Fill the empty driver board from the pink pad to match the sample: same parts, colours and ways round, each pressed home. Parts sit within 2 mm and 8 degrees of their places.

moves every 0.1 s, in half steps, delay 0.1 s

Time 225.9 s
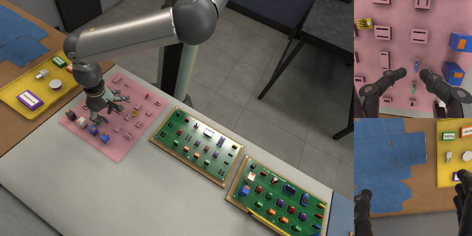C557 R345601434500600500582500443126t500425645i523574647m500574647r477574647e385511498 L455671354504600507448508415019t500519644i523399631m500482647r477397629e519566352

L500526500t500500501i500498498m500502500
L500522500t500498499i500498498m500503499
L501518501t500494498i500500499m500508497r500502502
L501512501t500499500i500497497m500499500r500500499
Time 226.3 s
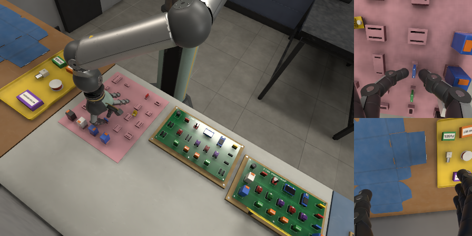C557 R345601434500600500582500443126t500425645i523574647m500574647r477574647e385511498 L454676354504600507447508416014t500517645i523400631m500486646r477397629e517569353

L503506500m500497501
L503500500i500497498
Lr500496496
Li500497497r500496496
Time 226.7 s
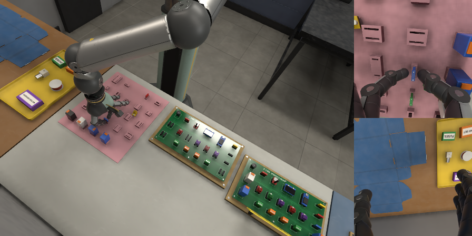C557 R345601434500600500582500443126t500425645i523574647m500574647r477574647e385511498 L454678354504600507447508416013t500516644i523400631m500485646r477401632e517570353

Lt500499500m500501500r500496497
Lt500496500m500504500
hold
Lt500496500m500504500
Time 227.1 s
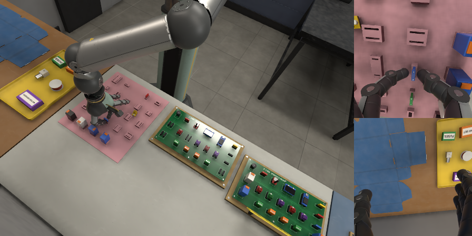C557 R345601434500600500582500443126t500425645i523574647m500574647r477574647e385511498 L454678354504600507447508416010t500515645i523398629m500487646r477398630e517570353

Lt500496500m500504500
Lt500496500m500504500
Lt500496500m500504500
Lt500501500m500504500
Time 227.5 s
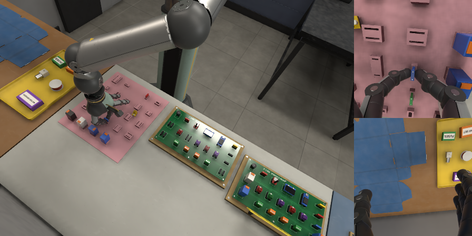C557 R345601434500600500582500443126t500425645i523574647m500574647r477574647e385511498 L454678354504600507447508416003t500511645i523397629m500490646r477397629e517570353

Lt500496498i500501501m500506497r500501501
Lt500488494i500505504m500518490r500504503
Lt500480490i500506505m500527483r500506505
Lt500479489i500506505m500528483r500506505
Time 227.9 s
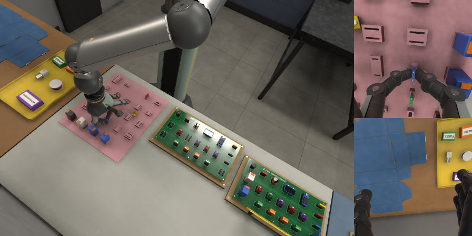C557 R345601434500600500582500443126t500425645i523574647m500574647r477574647e385511498 L454677354504600507447508416000t500510644i523400631m500494645r477400631e517570353

Li500506505m500528483r500506505
L501492501i500506505r500506505
L503484500i500507505r500507505
L506474500i500507504r500507505
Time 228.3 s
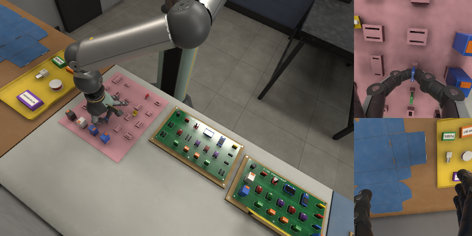C557 R345601434500600500582500443126t500425645i523574647m500574647r477574647e385511498 L454677354504600507447508416000t500509644i523406637m500493645r477406637e517570353

L510466498i500507504r500504503
L525460493i500507504r500504502
L542456487i500507504r500501501
L564464480i500507504
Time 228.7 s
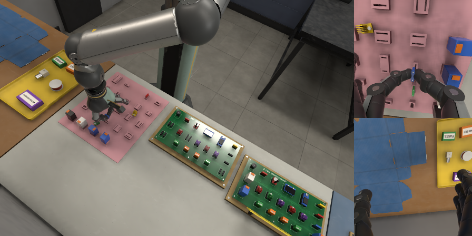C557 R345601434500600500582500443126t500425645i523574647m500574647r477574647e385511498 L457670353504600507447508415000t500509644i523414641m500493645r477412640e521566351

L585472472r500502501
L603484467r500501500e590480479
L614492461e600484483
L619498462i500501500r500502501e600490491
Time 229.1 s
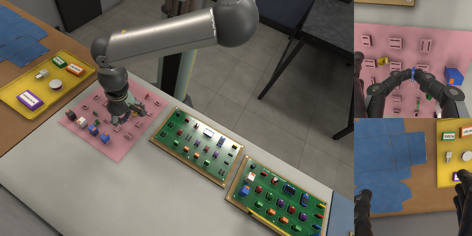C557 R345601434500600500582500443126t500425645i523574647m500574647r477574647e385511498 L477664346504600507447508415000t500509644i523420645m500493645r477414642e538560346

L620500461r500505502
L620500461
L617500461i500501500r500504502
L616500462r500504502
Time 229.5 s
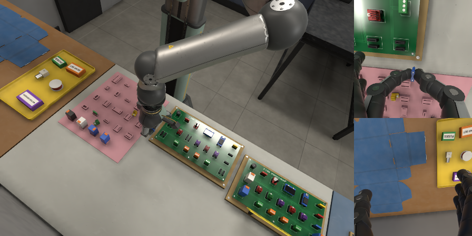C557 R345601434500600500582500443126t500425645i523574647m500574647r477574647e385511498 L503664337504600507447508416000t500509644i523421645m500493645r477419643e562559346

L616500462
L617500461e583494525
L617498461e575494528
L617498461
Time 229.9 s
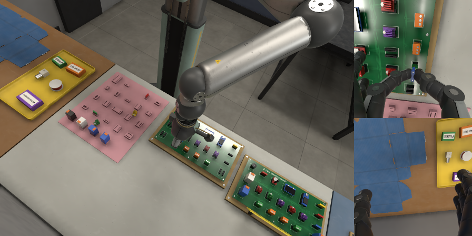C557 R345601434500600500582500443126t500425645i523574647m500574647r477574647e385512498 L528665328503600507447508416000t500509644i523423645m500493645r477422645e583558350

L616500462
L614500464
L606500467
L593504469
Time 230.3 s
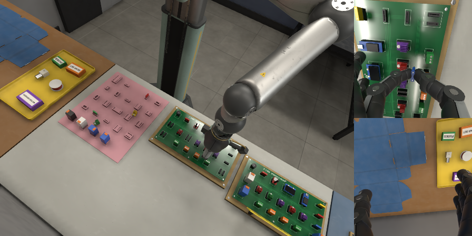C557 R345601434500600500582500443126t500425645i523574647m500574647r477574647e385512497 L550665321503600507447508416000t500509644i523423645m500493645r477422645e598559358

L578510474
L554516482
L536520490500498500500
L517520496
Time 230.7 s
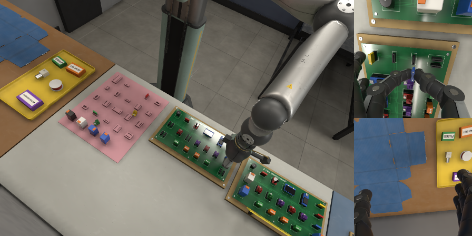C557 R346601434500600500582500443126t500425645i523574647m500574647r477574647e385512497 L567667315503600507447508415000t500509644i523422645m500493645r477422645e604561362

L506516500
L500508503
hold
hold
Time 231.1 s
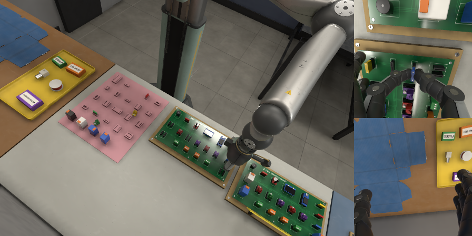C557 R345601434500600500582500443126t500425645i523574647m500574647r477574647e385512497 L570671314503600508448508415000t500509644i523422645m500493645r477422645e604562362

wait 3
L499498501
L497496503
hold
hold
